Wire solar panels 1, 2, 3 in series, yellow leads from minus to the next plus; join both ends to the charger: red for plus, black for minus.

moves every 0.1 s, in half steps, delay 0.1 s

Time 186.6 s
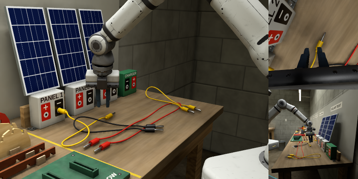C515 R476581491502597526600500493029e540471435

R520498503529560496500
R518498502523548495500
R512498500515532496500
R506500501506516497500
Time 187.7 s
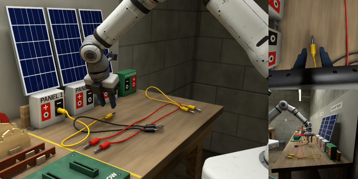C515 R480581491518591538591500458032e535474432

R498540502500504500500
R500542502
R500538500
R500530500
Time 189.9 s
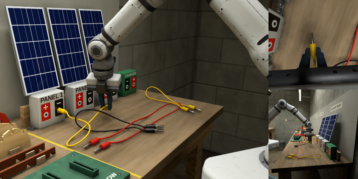C515 R478582489501598521600500496014e541471436

R489490493492418501500
R489488495509418505500
R486488498523420511500
R479494503527424522500
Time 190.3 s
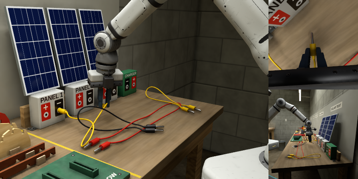C515 R476580487492599515589501545014e543469436

R471500506527432526500
R464512516520452521500
R463522520511472511500
R476518515503488504500
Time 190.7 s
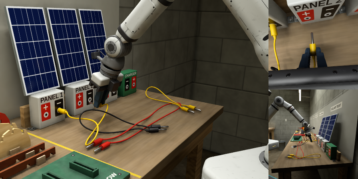C515 R469581489467592523558500581014e545467436

hold
R498498498
hold
hold
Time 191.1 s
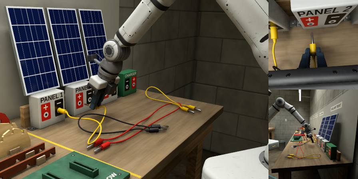C515 R467583491465591523555500583014e544468437

hold
R489498509
R478500517
R473502519
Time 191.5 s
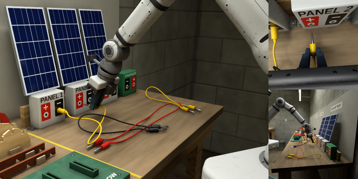C515 R465583492465591523555500583014e543470437

R476502515
R476498513
R476498515
R473500519
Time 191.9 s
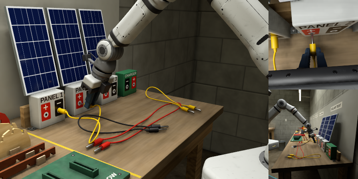C515 R460583495466591523555500583015e540473439

R476500517
R478500515502500502500
R476502517
R476500515
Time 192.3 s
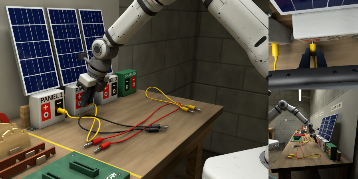C515 R457583498466591523555500583014e538476441

R478500513
R478500513
R480500514501500504500
R485500508
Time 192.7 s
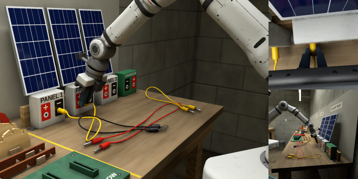C515 R456583498467592522555500583014e537477441

R493500505
R496500501
R500500500
hold
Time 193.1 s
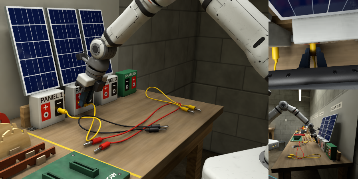C515 R456583498466591522555500583014e538476441

hold
R500500500502500500517
hold
hold
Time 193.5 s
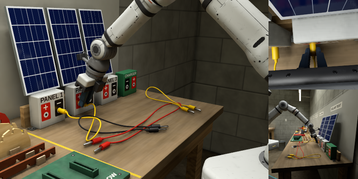C515 R456583498466591523555500583017e538476441

R500498500500500502500
hold
hold
hold
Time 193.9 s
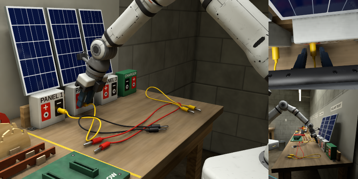C515 R456583498465591523555500583031e538475441

hold
R515484492
R530466484500504500500
R556454487498524498500
R573458497495548493500
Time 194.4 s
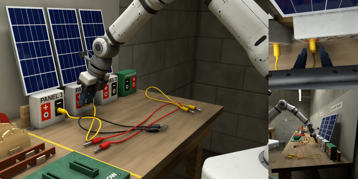C515 R460578496465591524557500582031e543470438

R585472511491568491500
R588486521489582491500
R587494527489588493500
R585496527487590492500
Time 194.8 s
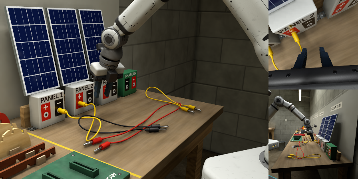C515 R477573498484594530590501545031e548465436

R586496523487588494500
R584496523488588498500
R584498523492590501500
R582498521494590501500
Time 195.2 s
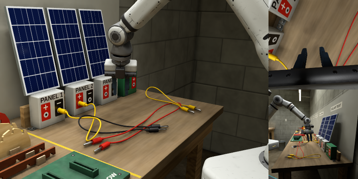C515 R495573503504597525599501483031e552464439

R582500521496590499500
R582500523498590500500
R582500523500588500500
R580500520502588498500
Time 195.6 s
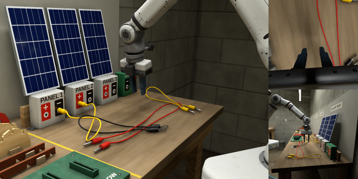C515 R512573508516597516569500427031e556464443

R580502520503588494500
R580504520501590490500
R580506520502588488500
R580504518502588486500
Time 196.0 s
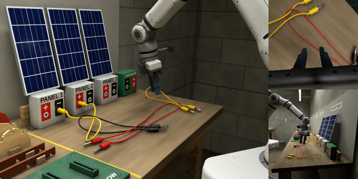C515 R528573512526596503512500401031e560466449

R581506516498588486500
R579506516496588485500
R576510518494586485500
R569512515494582487500
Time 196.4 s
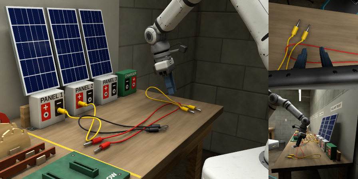C515 R543575515531594485458499409031e564469456

R553526511493564491500
R533536506495540495500
R514528504498518498500
R504510501500506498500
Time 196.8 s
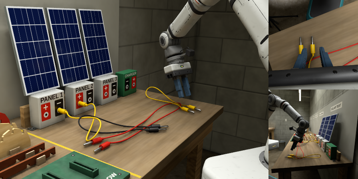C515 R554580517526591467422500437031e569475465

hold
hold
R500514500500498500500
R500528500
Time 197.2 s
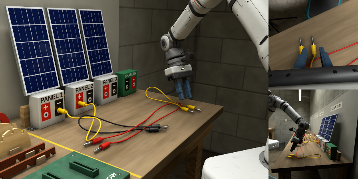C515 R555581517526590466420500440031e569476466

R500540500500496500500
R500542500
R500538500
R500530500
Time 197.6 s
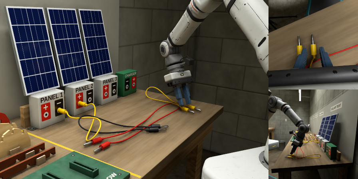C515 R555589517527590467422500438031e567480470

R500516500
hold
R500500500
R500500500500500500468
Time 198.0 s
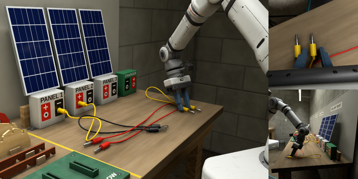C515 R555592517527590467422500438031e567481470

hold
hold
hold
hold
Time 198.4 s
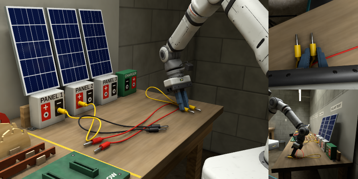C515 R555592517527590467422500438015e567481470

hold
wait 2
R502476498502490502500
R504454497505474505500
R509448493509450509500
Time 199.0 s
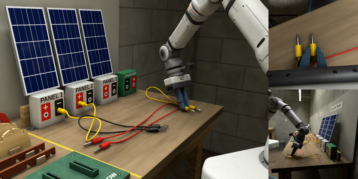C515 R555588517528591470427500432014e568477467

R511458489510428513500
R512468487508416517500
R510476487508412519500
R508482487503412521500
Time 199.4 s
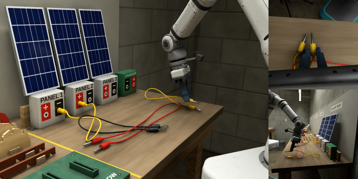C515 R557581515528595490467500406014e570468458

R502486484501412520500
R494486483498412518500
R484488482496410516500
R470490482495410509500
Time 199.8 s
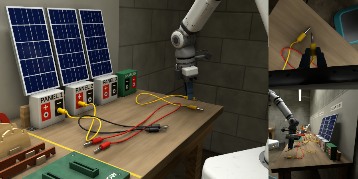C515 R556578512515599506537500407014e576458446

R456492480495410505500
R440494480498410502500
R430496481500410500500
R416498481504410499500
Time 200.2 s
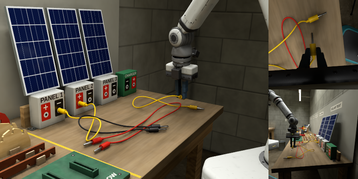C515 R545577508508599512585500447014e574456441

R402498481508410499500
R387500484514410500500
R377502484518412500500
R371504486520416503500
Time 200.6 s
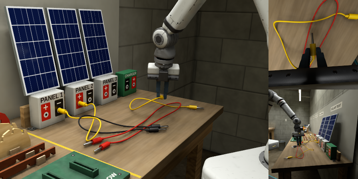C515 R522577505498597523600500508014e566457438

R369504483519418506500
R367502483517418510500
R367504483517418512500
R371510488512426514500
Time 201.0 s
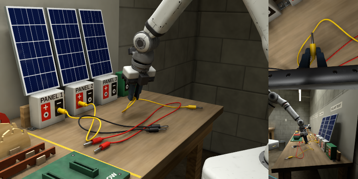C515 R495578501478593529578500562014e558460437

R384516495510440513500
R410522509505462511500
R439526516503482506500
R470520514500494502500
